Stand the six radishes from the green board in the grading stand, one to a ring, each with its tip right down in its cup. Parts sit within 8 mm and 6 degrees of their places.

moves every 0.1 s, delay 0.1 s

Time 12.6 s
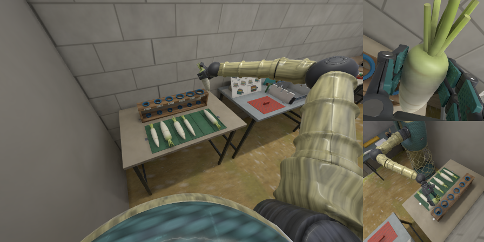C543 R549599497486546588591471529057e630547356

R496498518505511522500
R496501513504507516500
R497501507502503508500
hold
R497499498500500500500
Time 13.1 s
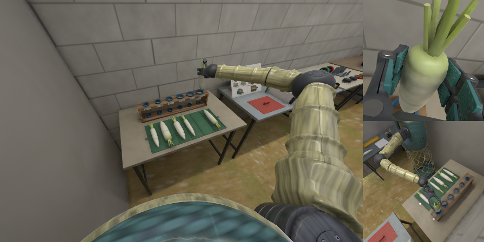C543 R549599505488537592599500513057e628555359

hold
R498500499
R497508499
R497518499
R497530499501500501500
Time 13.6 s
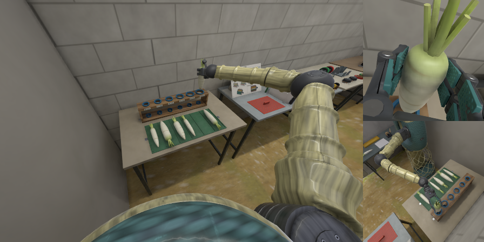C543 R548602505488538592599500513057e628557360

R498539499
R499544499e499528504
R499544499
R500542499
R499536498
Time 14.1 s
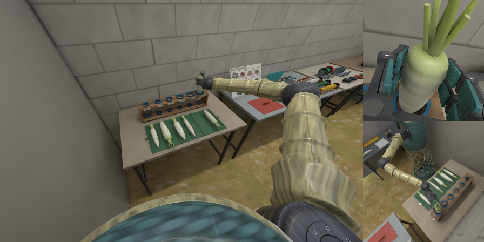C543 R547625505487537592599501513057e626571362

R499527498
R499519499
R499511499
R499506499
hold
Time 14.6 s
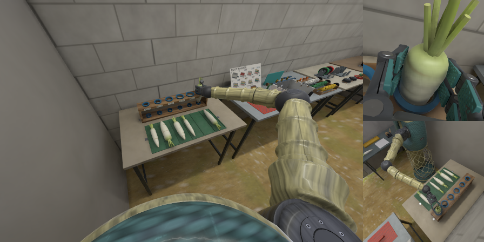C543 R547638505488537592599500513057e625577363

hold
hold
hold
R498499499499500500519
hold
hold
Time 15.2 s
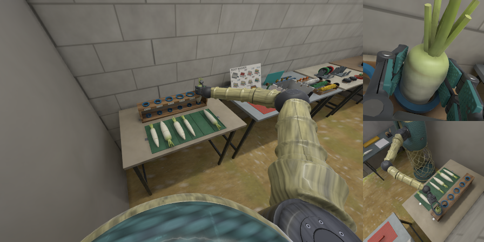C543 R547638505488538592599500513074e625576363

R501500500
hold
hold
hold
R501496492501500500500
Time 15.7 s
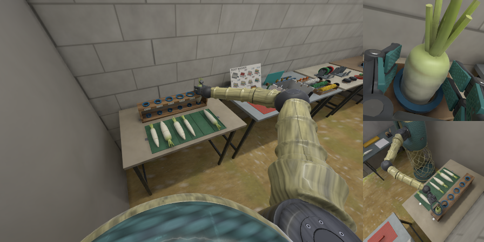C543 R547638505488538592599500513076e625576363

R503491483
R505485473497499500500
R504482467493498498500
R498486463491495492500
R492492461489490485491
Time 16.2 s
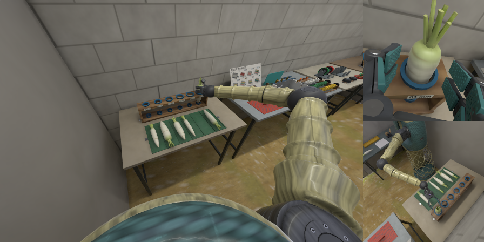C543 R548631490486545588598497517076e635567356

R486497458487484478500
R482501457487479472500e495456496
R478504456488474469500e490457498
R476506454488471469500e484455500
R473508454488468470500e479458503
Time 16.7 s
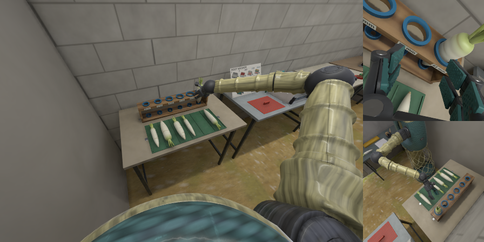C543 R538631466483570570571459558067e633544354

R471510453488466471500
R469512452489464474500
R469512453491464477500
R468513453494463478500
R467514454497462480500e476486508
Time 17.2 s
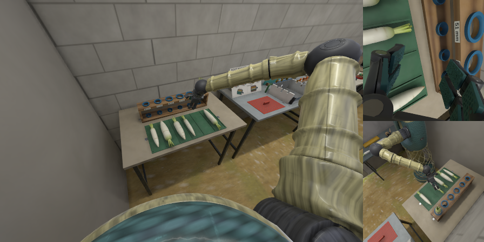C543 R522637440483587545497453588067e620528356

R466514454501462481500e477488508
R467515455505463482500
R467515456507463483500
R467514457506464483500
R469514459506463483500
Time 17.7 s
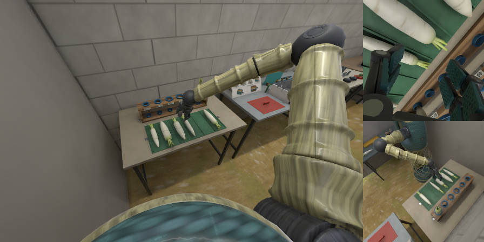C543 R504645416484590541427461556067e604521361

R470513461506463483500e461485507
R471512462506463484500
R474512465506465484500
R476511469506466485500
R478509473506469486500e457486501
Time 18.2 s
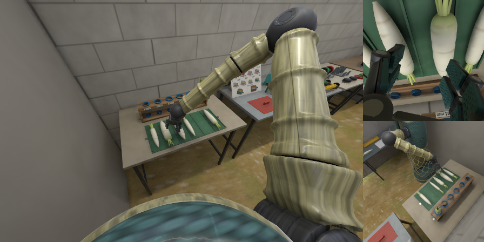C543 R489652396483590541402487489067e580512364

R483507478505476489500e464490500
R488506483503483492500e472493500
R493503490501490495500e484496500
Re495499500
R500500500
